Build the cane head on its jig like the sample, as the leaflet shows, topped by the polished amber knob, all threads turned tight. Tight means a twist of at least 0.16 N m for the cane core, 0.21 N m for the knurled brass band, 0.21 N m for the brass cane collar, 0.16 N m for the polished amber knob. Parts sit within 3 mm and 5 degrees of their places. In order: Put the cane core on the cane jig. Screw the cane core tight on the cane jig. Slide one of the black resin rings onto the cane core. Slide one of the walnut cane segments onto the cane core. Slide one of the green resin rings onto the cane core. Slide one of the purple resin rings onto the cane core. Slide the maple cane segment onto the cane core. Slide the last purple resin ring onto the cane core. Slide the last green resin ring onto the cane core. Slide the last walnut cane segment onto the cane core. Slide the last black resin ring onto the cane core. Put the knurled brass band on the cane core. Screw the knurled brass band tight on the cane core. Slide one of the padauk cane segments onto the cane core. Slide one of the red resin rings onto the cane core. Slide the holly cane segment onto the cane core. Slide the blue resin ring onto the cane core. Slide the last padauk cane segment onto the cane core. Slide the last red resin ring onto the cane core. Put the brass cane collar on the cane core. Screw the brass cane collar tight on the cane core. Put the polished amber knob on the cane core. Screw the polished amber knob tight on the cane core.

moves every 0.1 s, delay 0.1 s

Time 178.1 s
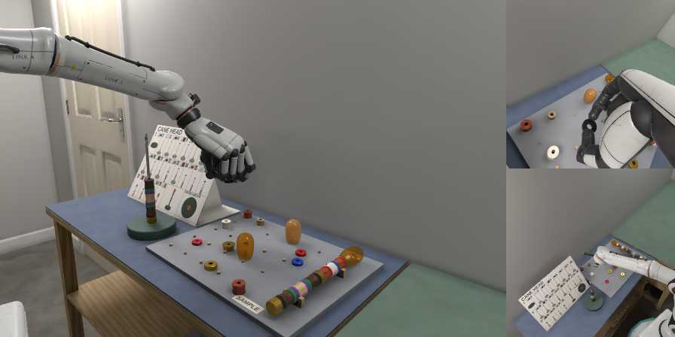C514 R482564482506597524597500475010t524543655i525585657m509564589r486560580l469559573e384488391

R482479504501467500500
R484480504501470501500
R484482504501472501500
R485482504502474501500
R485482504502474501500
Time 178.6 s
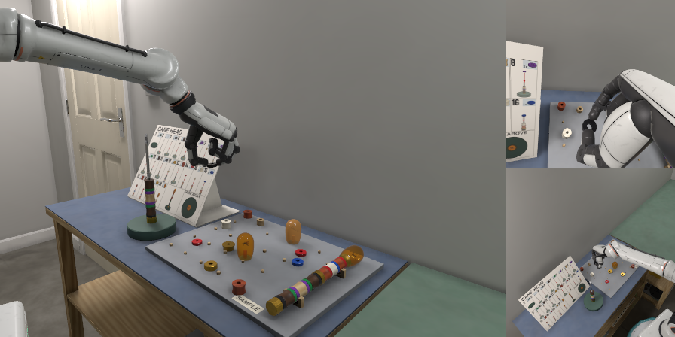C514 R471554485492597523594500533010t524543655i525585657m509564589r486560580l469559573e377485379

R485482504501473501500
R483481505501473501500
R482480506501472502500
R479477507501469502500
R476474508501466502500
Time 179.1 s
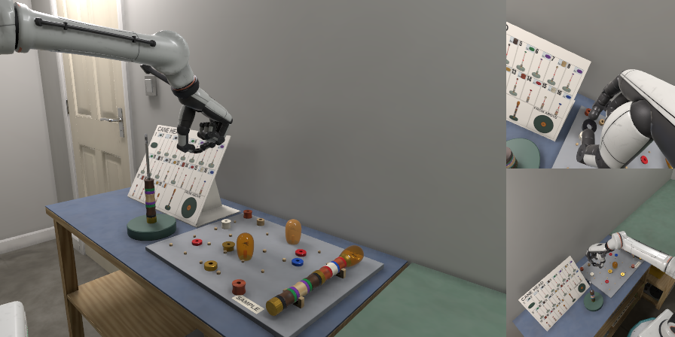C514 R460544487482597516565500576010t524543655i525585657m509564589r486560580l469559573e378485378

R472471509501464502500
R467469510501464502500
R463474511500471502500
R459483511500480502500
R462493509500488503500
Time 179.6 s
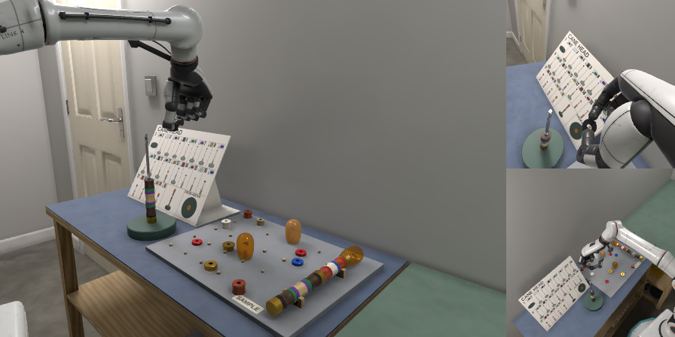C514 R442530492477597503510500599010t524543655i525585657m509564589r486560580l469559573e385487385

R470502506
R482504504
R493501501t502507498r500501499
hold
Rt501505498i500496498
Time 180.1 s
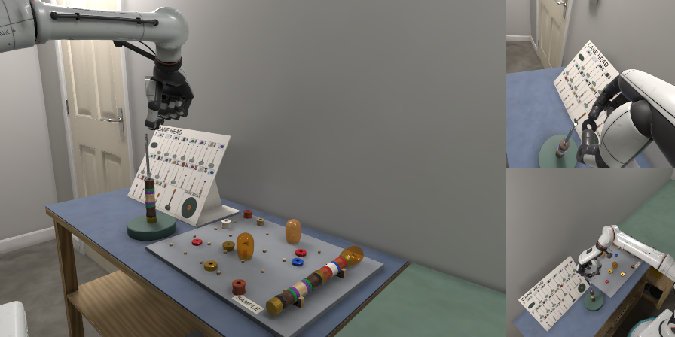C514 R431531494475597501504500600010t525543655i525585657m509564589r486560580l469559572e383487385

R499499499t501504498i500497499m500500502r500500502l501499501
R494500500496500501500m500499504r500499503l501499503
R487501502491500502500m500499504r500499503
R485502503492500502500
R488502501t500505498i501496498
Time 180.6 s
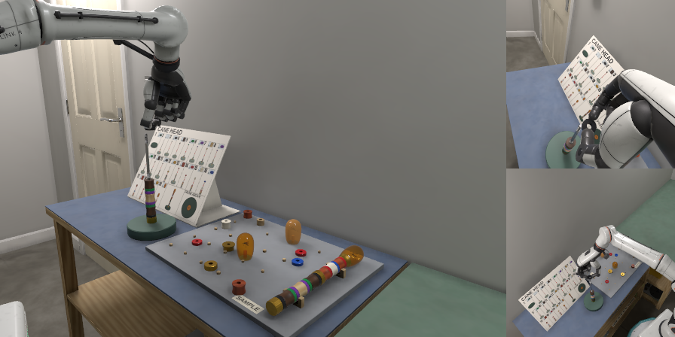C514 R427532495472596493504508600009t525543655i525585657m509563593r486560583l469558575e384487387

R493503499t500506498i501495498m500501499r500501499l500500499
R497503498t500504498i501496498m500501498r500501498
R500504499m500500499r500500499l501500500
R500505499m500499501r500499501
R500510498i500497499m500499503r500499502l501499502
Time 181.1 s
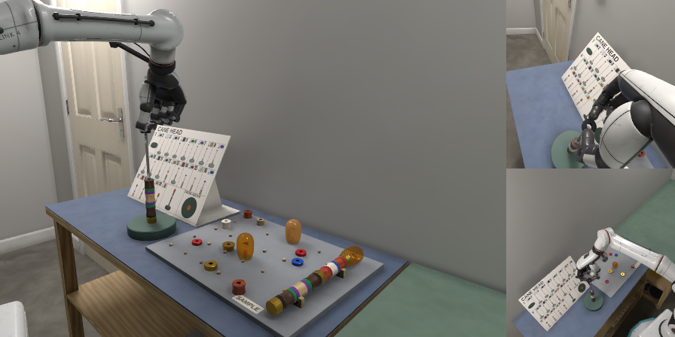C514 R425534495472596492504510599010t525543655i525585657m509563592r486560582l469558574e383487387

R500515498
R500525499
R500534499
R500539499
R500540499t500505498i501495498m500500499l500501499
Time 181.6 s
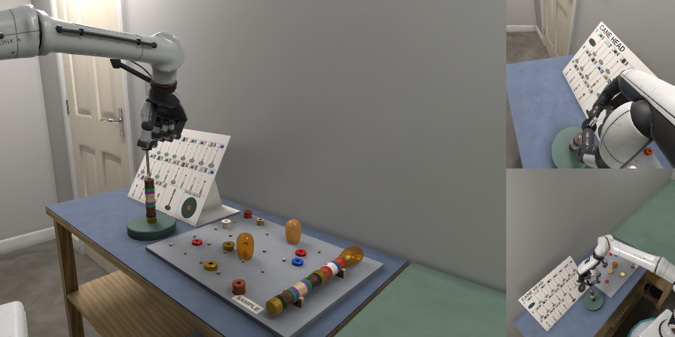C514 R425548495472596491503510599009t525543655i525585657m509562595r486559584l470557576e382487386

R500538498m500501498r499501498
R500534498t500506498i501494497m500501497r499501497l500501498
R500525499t501507498m500501497r500501497l500501498
R499515499i501493497m500501497r500501497l500501498
R499508498i501494497
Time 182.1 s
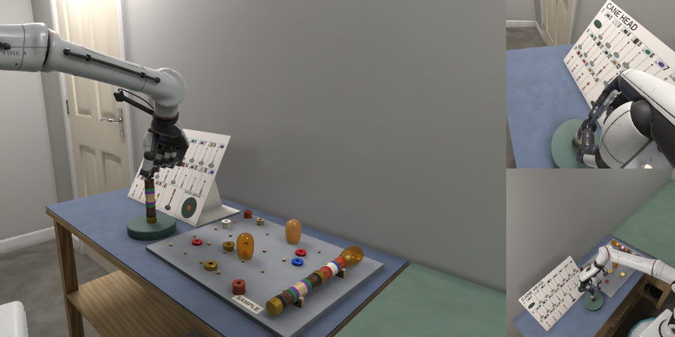C514 R425566495472595491503510599010t525543655i525585657m509564591r486560581l469559574e383487387

Rt501505498i501496498
R500500499t500504498i500497499m500499501r500500501l501499501
Rt500505498i501496499m500499502
Rt500506498
Ri501495498m500501500l501500500
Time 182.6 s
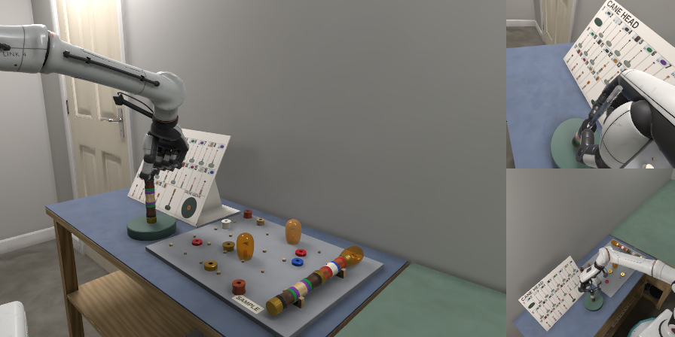C514 R425567495472596492504510599010t525543655i525585657m509563591r486560581l469558574e383487387

Rt500507498m500501498r500500499l500501499
Rt500506498
Rt500502499i500498499m500499500
Rt500499500i500501500m500499502r500500501l500499501
Rr500500501
Rt500498500i500502500m500500501
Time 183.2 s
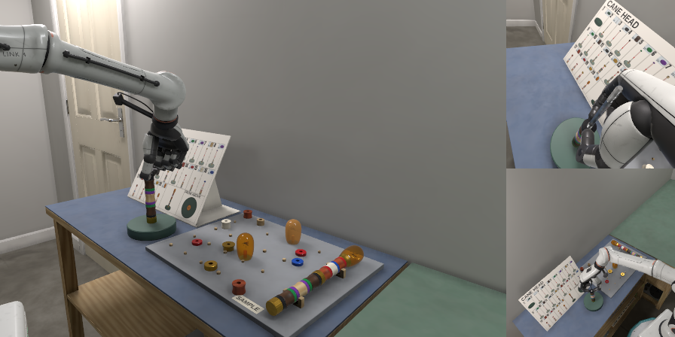C514 R425567495472596492504510599010t525543655i525585657m509563591r486560581l468559573e383487387

Rt500497500i500503500
Rt500495500i500506500m500500501
Rt499491501i499511500m500499506r500500504l501498505
Rt499494500m500499510r500500506l501499505
Rt499498500m500499510r500499505
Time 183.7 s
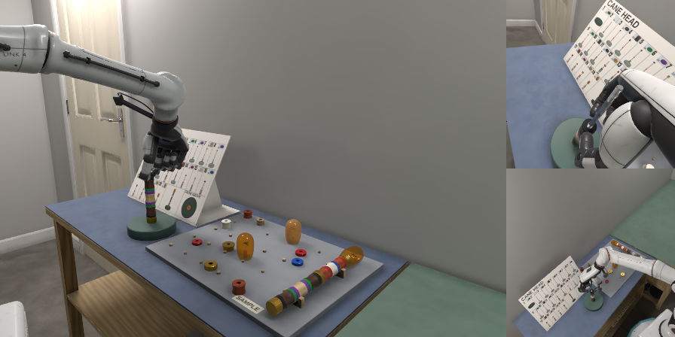C514 R425568495472596492504510599022t524535655i525594657m509562595r486560584l469557576e383487387

Rm500500507r500499503l501500502
Ri499500500r499500503l500500502
Rm500500502r500500503l500500502
Rr500500503l500500502
R501499499l501500502
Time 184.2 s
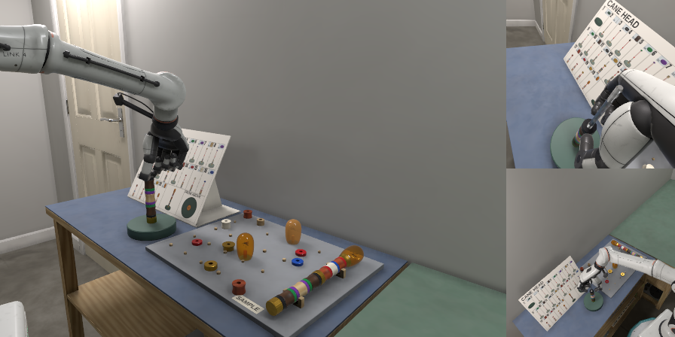C514 R425568495472596492504510599024t524535655i524598657m509562605r486559590l469557581e383487387

R511499497r500499502l501500502
R525500493l501500502
R535504483500501500500r500499502l500499502
R539509470501503500500r500499502
R537513459502506500500l501499501
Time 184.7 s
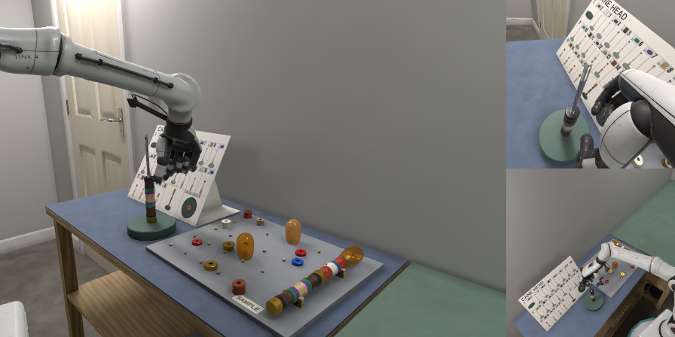C514 R437569491472596492505510599024t524535655i524598657m509562605r486558593l469556584e387488389

R533515451502508499500r500499501
R530516448502509499500
R530516447502511498500
R530516448502511498500
R531517447502511498500
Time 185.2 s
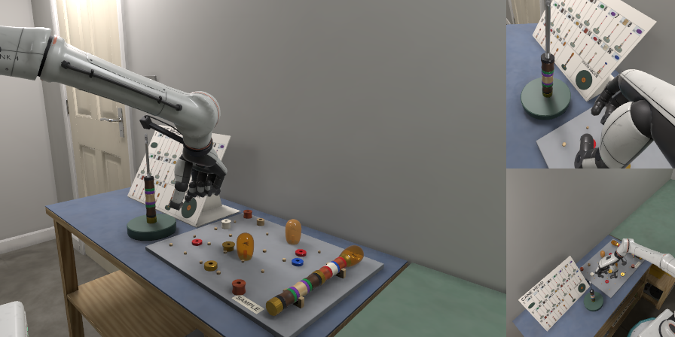C514 R456578465473596503522504597024t524535655i524598657m509562605r486557594l470555585e386487381

R531518448501510498500
R530518450500509498500
R525522457500507499500
R519529466500504499500
R512531480499502499500
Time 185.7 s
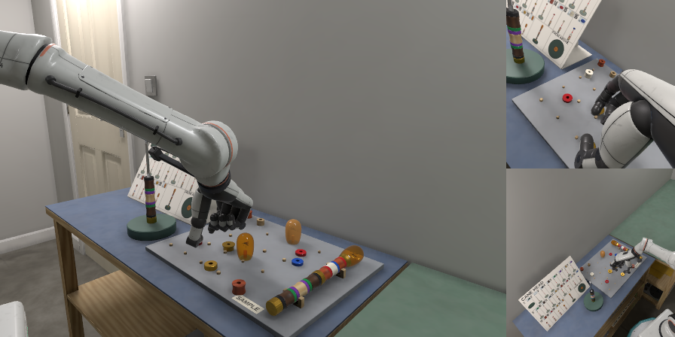C514 R473589439475596511539499592024t524535655i524598657m509562605r486557594l470555585e388487376

R505529491
R500518498
R499506500
hold
hold
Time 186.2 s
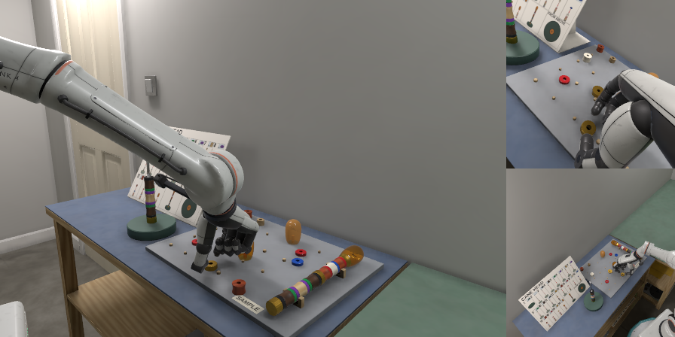C514 R476600435476597511540500592024t524535655i524598657m509562605r486557594l470555585e395489376

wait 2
R499500500
R499500501
hold
R499499500
hold
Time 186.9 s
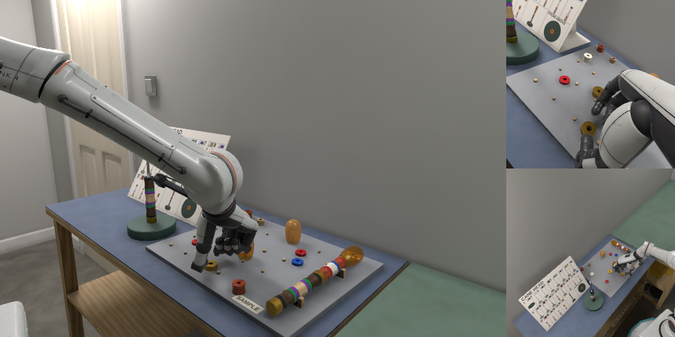C514 R475600436476597510540500592024t524535655i524598657m509562605r486557594l470555585e394488376

hold
R500503498t501505500i501495500
R501506497t501506500
R500507498i501494500
R500506499i500495500
Ri501495500
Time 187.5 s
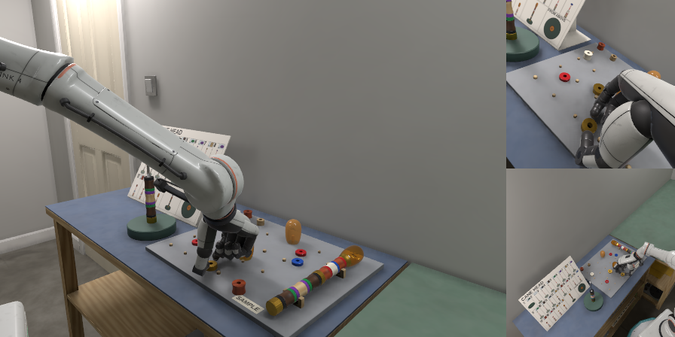C514 R476602435476597510540500592015t525540655i525592657m509562605r486557594l470555585e395489376

Rt500502500i501494500
Rt500503499i500499499
Rt500504499
R499500500t500500499i500498499
Rt500501499i501495499m500500499r500500498l500500499
R499499500t500502499i501494499m500500496r500500496l500500496
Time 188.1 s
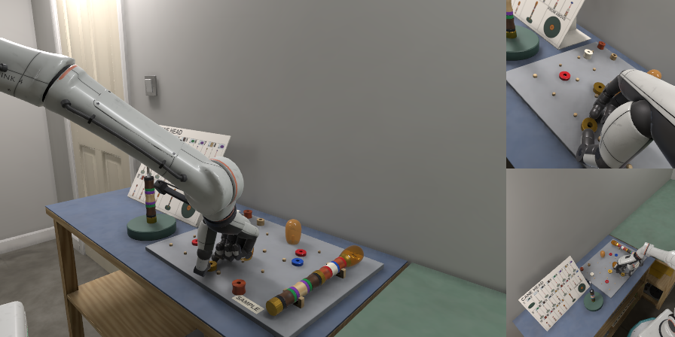C514 R476603435476597510540500592010t525543654i525588656m509562605r486557594l470555585e396489376

R499494499m500500495r500500496
R499488500t500505499m500500495r500500496l501501496
R498478502t501506498i501495498m500500495r500500496l501501496
R496468506500499500500t501507498i501494498m500500496r500500496
R490460515500495500500t501508497i501493497m500500496r500501496l500501497
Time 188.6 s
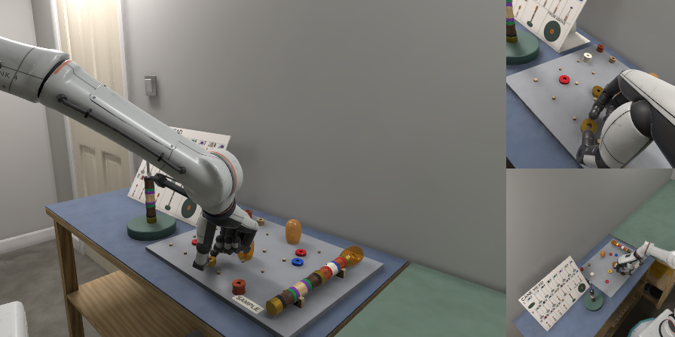C514 R475598436476597510540500592010t524542655i525586657m509562598r486557588l470556579e393488376

R483455525500490500500m500500496r500501496l500501497
R478455531500486501500
R477458534500483501500t501507497m500500496r499501496l500501497
R477459535500480501500
R476458536501478501500m500501497r499501497l500501498
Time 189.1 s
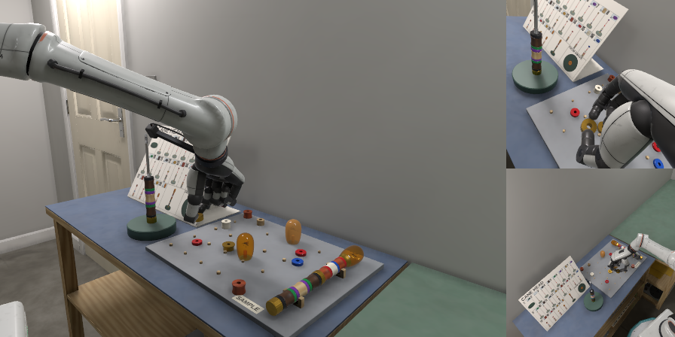C514 R466575449476597505521500598010t524542655i525586657m509562592r486558583l470558575e386487377

R476457536501477501500m500502498r500502498l500501499
R476458535500477502500
R476459535500477502500
R476459536501477502500r499502499
R476459535501479502500
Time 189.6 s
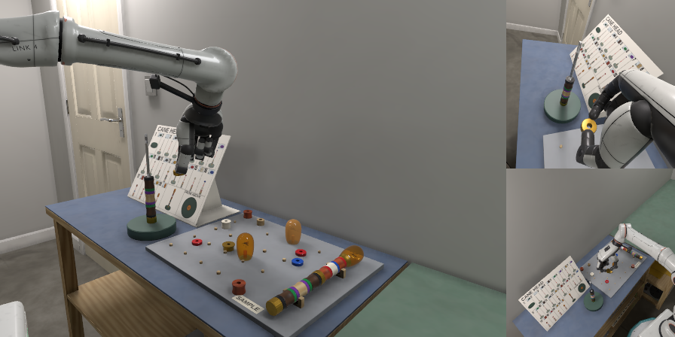C514 R452552467476597494478501597011t524542655i525586657m509564589r486560580l469559573e392489385

R476459535500480502500
R476460535500483501500
R476465534500486501500
R476476533500491502500
R477490532500495502500
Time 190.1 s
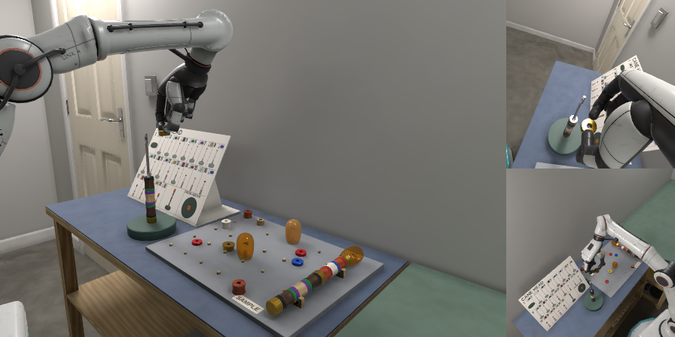C514 R439531486480597486446501584011t524542655i525586657m509564589r485561579l469559573e402497401

R481500526
R486504519
R492504510
hold
hold
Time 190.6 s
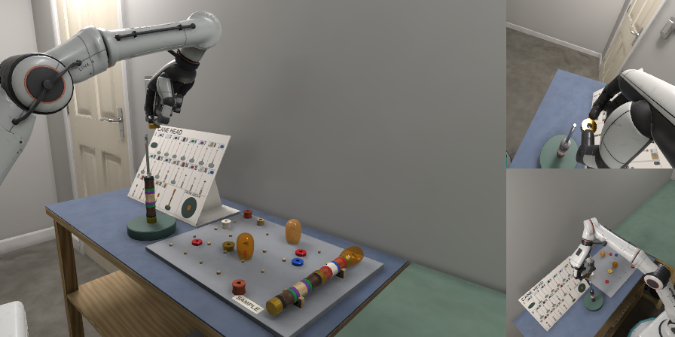C514 R429530498479596484442501581011t524542655i525586657m509564589r485561579l469559573e403501410

hold
R500499499501500500500
hold
R496500496499500501500
R490502492497500502500
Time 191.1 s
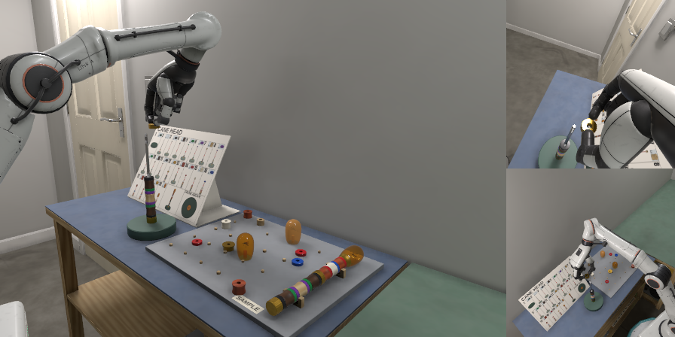C514 R429530499479597485442500581011t524542655i525586657m509564589r485561579l469559573e402501409

R488503490496500502500
R490502492
R493502495
R497503497
R500503498
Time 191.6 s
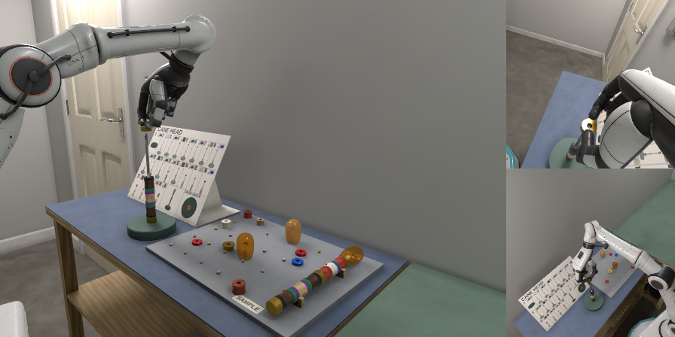C514 R424532495477595481442502581011t524542655i525586657m509564589r485561579l469559573e399498406

R500504498
R499509499
R499518499
R500529498
R500539498
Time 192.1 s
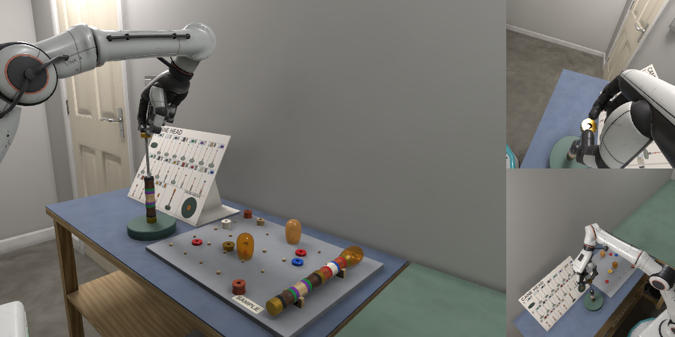C514 R424537495477595481442502581011t524542655i525586657m509564589r485561579l469559573e398497405

R500544499
R499543499
R499534498
R500523498
R500511498
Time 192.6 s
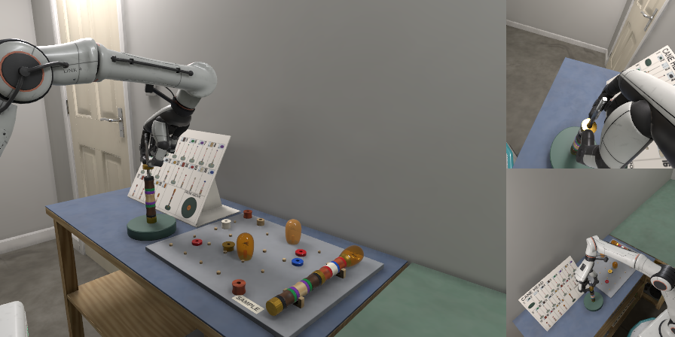C514 R424560495476595480442502581011t524542655i525586657m509564589r485561579l469559573e397496404

R500503499
R500501499
hold
hold
R500501499500507500500
R501501498500516500500
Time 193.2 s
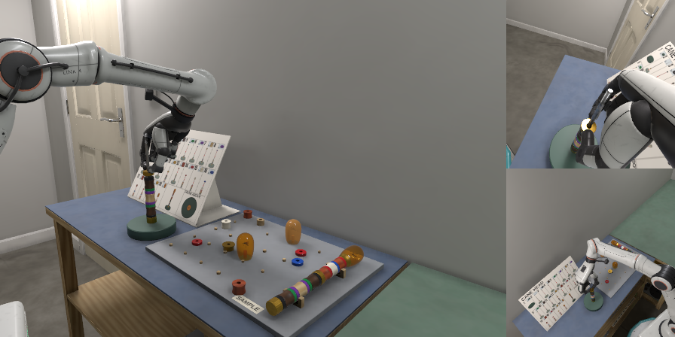C514 R424563495477595481442502581012t525542655i525586657m509564589r485561579l469559573e397496404

R501501497500527500500
R502501496500537500500
R501501496501541499500
R501501496501542498500
R500502496501538498500t502508498
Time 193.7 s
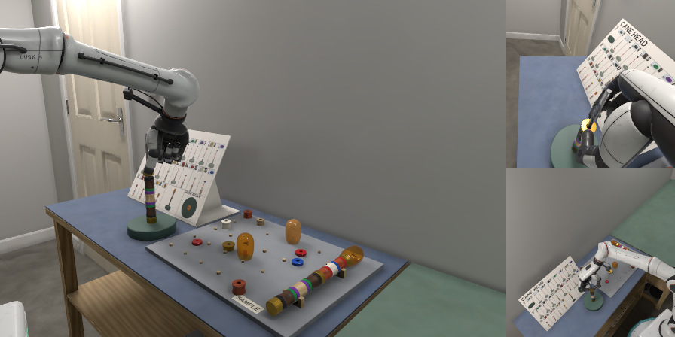C514 R425563495469595495492503600012t524542655i526585656m509564589r485561579l469559573e385488388

R500502496501534498500
R500502497500530499500
R499502497500527499500
R499502498500524498500
R499502498499522498500
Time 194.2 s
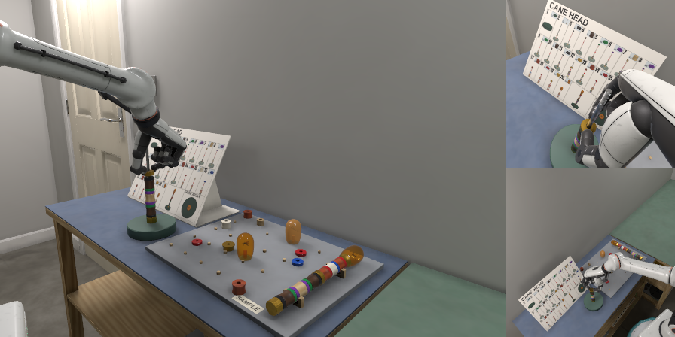C514 R425562495472595515553502585012t525541655i526585656m509564589r485561579l469559573e370485372

R499502498499520499500
R499502499500519499500
R499502499500520499500
R499502499499521499500
R500502499499522500500
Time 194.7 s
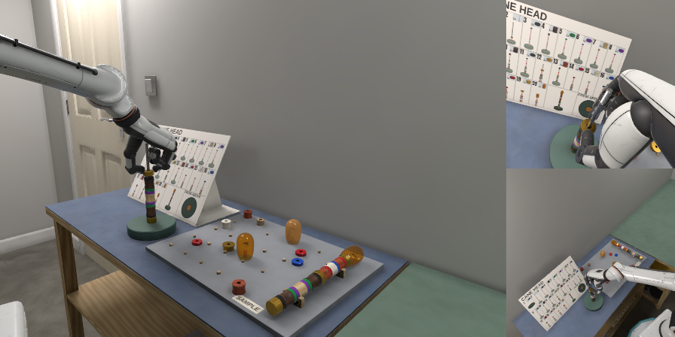C514 R425562495480595525582502557012t525542655i525585656m509564589r485561579l469559573e367485365

R500502499499524500500
R499502499499528499500
R499501499499532499500
R499501499499536499500
R499501500499538499500
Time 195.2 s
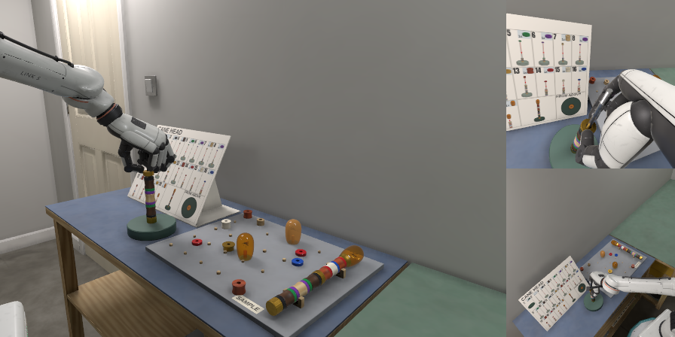C514 R425563494494595531599503511012t525541655i525585656m509564589r485561579l469559573e369485368

R499500500499540500500
R500500501499541500500
R500500501499540500500
R500500501499539500500
R500500502499534500500
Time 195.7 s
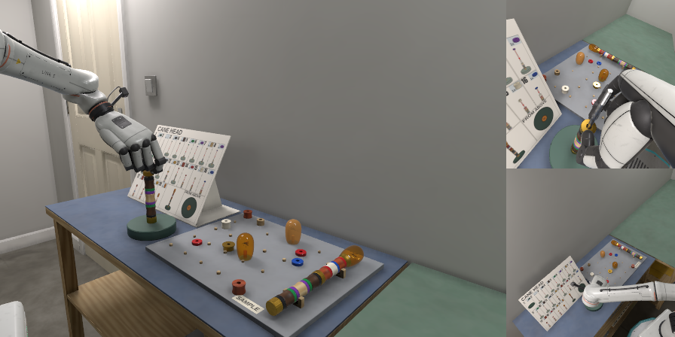C514 R425563494517595527580503440012t524541655i525585657m509564589r485561579l469559573e372487391

R501500502499526500500
R502500501500515500500
R502500500500506500500
hold
hold
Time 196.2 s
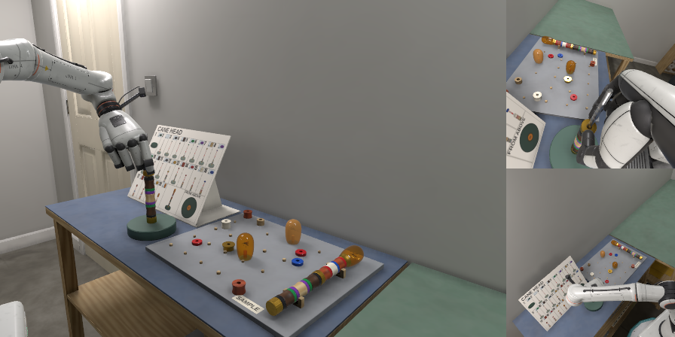C514 R424563494526595517550502413012t524542655i525585657m509564589r485561579l469559573e374492407

R503500500t502505499i500497499
Rt500501500i500499500
Rt500499500i500501500
Rt500498500i500502500
Rt501497500i500503500
Rt500497500i499503500
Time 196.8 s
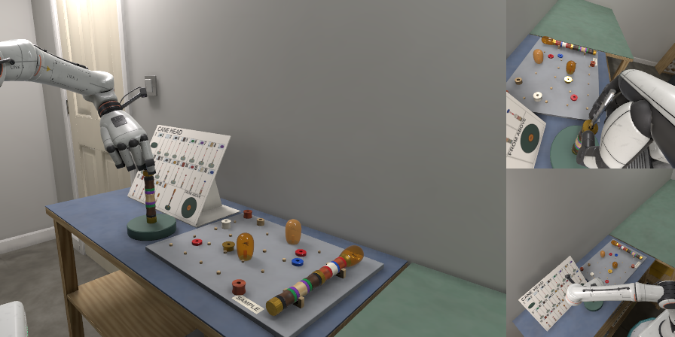C514 R425563494526595517550502413014t523540655i525587657m509564589r485561579l469559573e374493407

Rt500493500i499509500m500499505r500498503l501498503
Rt498489504i498513500m500499508r500499505l501497504
Rt496487513i497517511m500499508r500497510l501497508
Rt496491516i498509512m499500509
Rt497497509m499499508r500500505
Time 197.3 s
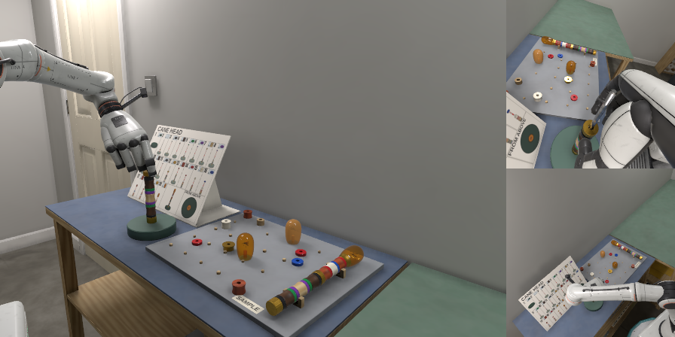C514 R425563494526595517549502413036t521527664i522604664m509563597r486558587l469556579e374493407

Rt499501502i500503505m500499506r500500503l501500502
Rt499500499r500500503l501500502
Rt500500499m500500502l501500503
Rt502498500r500499502
Rr500499502
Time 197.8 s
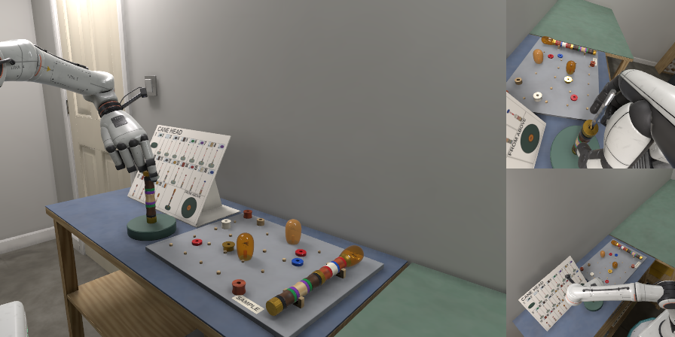C514 R425563494526595517549502413039t519525669i522609671m509562605r486558592l470556584e374493407

R497499497
R489498493
R483496490
R481496489
R485497490
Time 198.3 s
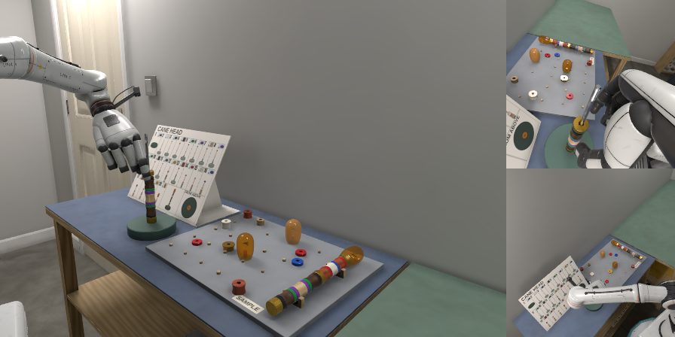C514 R420562491526595517549502413040t521524670i522609671m509562606r486557594l470556584e373492404

R492498494
hold
hold
hold
hold
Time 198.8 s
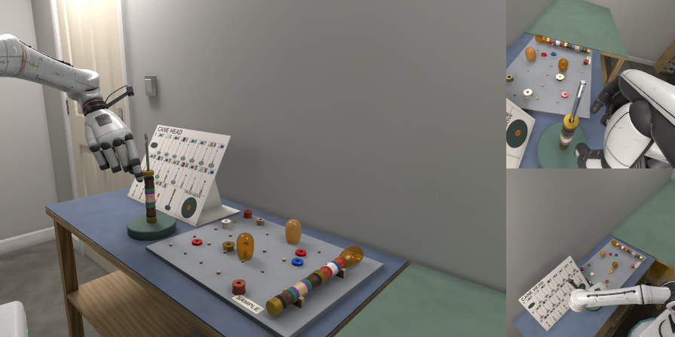C514 R417562489526595517549502413040t521524670i522609671m509562606r486557594l470556584e372490402

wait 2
R501499498
hold
R500499499
hold
Rt500499500i500501500
Rt501493504i501509504m500500511
Rt501480507i505523507m498513540
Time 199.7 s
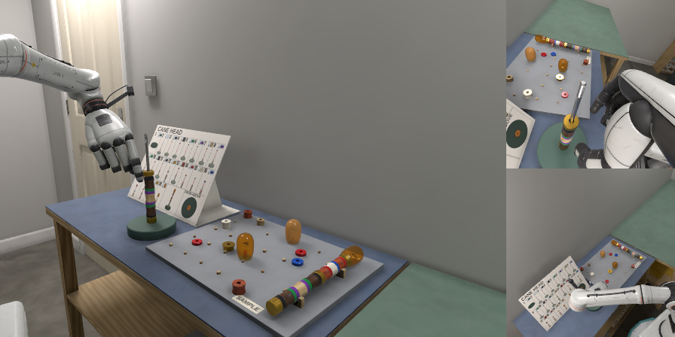C514 R417562489526595517549502413040t521524670i522609671m509562606r486557594l470556584e372490402

Rt495471506i506533505m498551565
Rt496472502i508525502m500583557
Rt500482499i508512500m502563531
Rt504490499i506504500m503536505
Rt503495499i503504499m501514499
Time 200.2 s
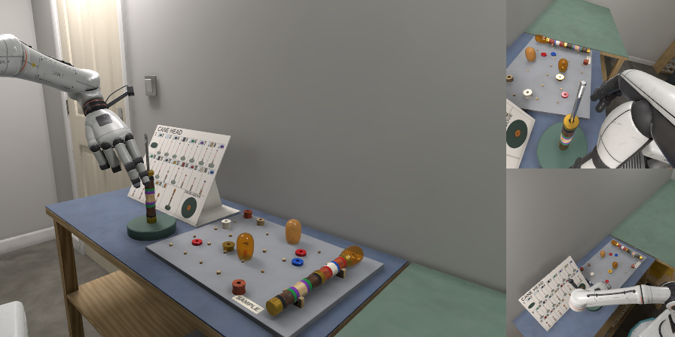C514 R417562489526595517549502413129t518489676i531645678m508635679r486557594l470556584e372490402

hold
Rm500506500
R501500497500495500500t500509501i500492501m500491500
R503500495500487500500t500515501i500486501m500487500
R506499492500477500500t500516501i500486501m500488500
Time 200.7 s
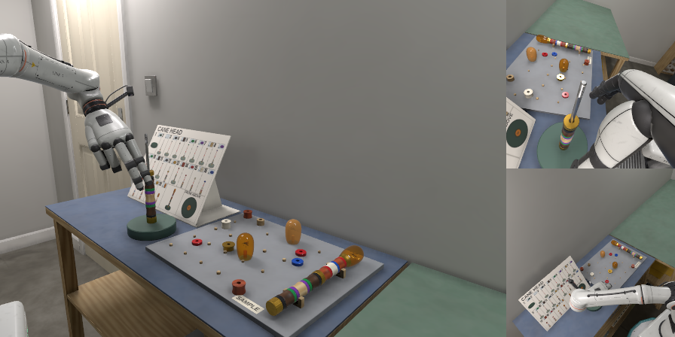C514 R417562489525595518552502415136t521486675i534647677m509647678r486557594l470556584e372490400

R510498490500468501500t500513500i500488500m500489500
R513498490500462501500t500513500i500488500m500488500
R514498493500459500500t500515500i500489500m500488500
R513499497500460500500t500514500i500489500m500488500
R513498499500461500500t500511500i500488500m500488500
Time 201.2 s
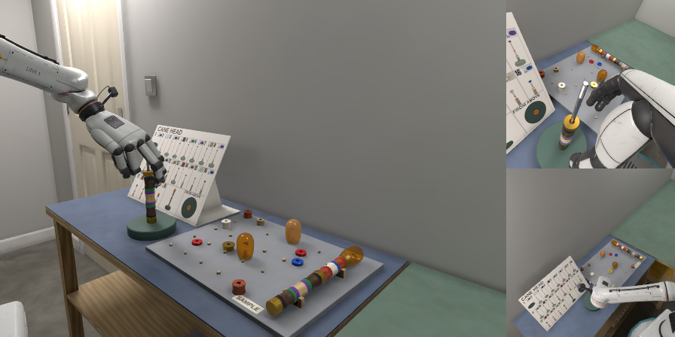C514 R422562486509595528592502461093t521511676i534624678m509626678r486557594l470556584e370485375

R512498502500462500500t500510500i500488500m500488500
R510498504501465499500t500509500i500488500m500488500
R508498505501468499500t500509500i500488500m500488500
R506497505501472499500t500508500i500487500m500488500
R505497505501475499500t500509500i500494500m500490500
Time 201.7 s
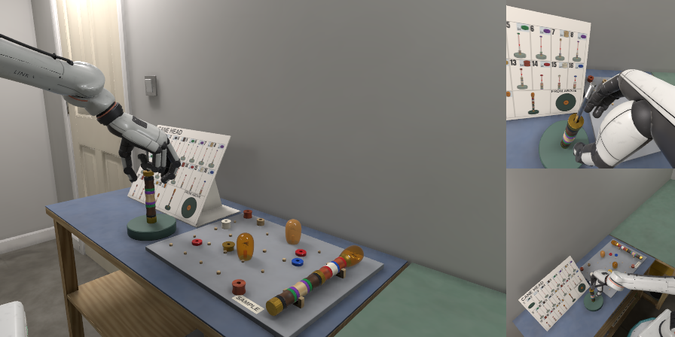C514 R427562488489596526595503530058t521527676i534606678m509607678r486557594l470556584e366485362

R504498505501477499500t500502500i500495500m500495500
R503498505502479500500t500502500m500497500
R502498505502479500500t500499500i500499500m500499500
R501498504501479500500t500504499i500498499m500498499r500500499l500500499
R500499504501478500500t500503500i500500499m501500500r500501500l500500501
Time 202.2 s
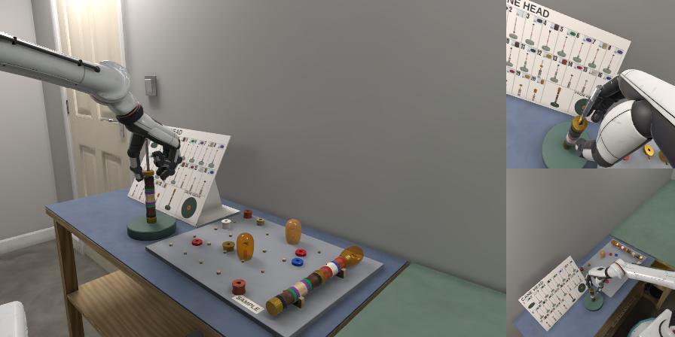C514 R428561491480596519573501568043t521533677i534597678m509597678r486557594l470556584e366485365

R499499505501476500500t500502500i500499500m500499500r500500499l501500500
R499498505501475500500t500504500i500498500m500498500r500500497l501500498
R499498504501473500500t500499500i500501500m500501500r500500499l501500500
R498498504501470500500t500500501i500501500m500501500r500500501l500500501
R497498504501467501500t500499500
